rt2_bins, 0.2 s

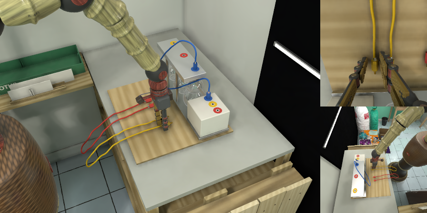R 668 19 871, 4 -1 -100, 19 98 0, 31. Camera 240 -734 1773, 36 64 -68, 85 -53 -6

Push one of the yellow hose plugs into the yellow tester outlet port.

0 128 128 128 128 128 128 255
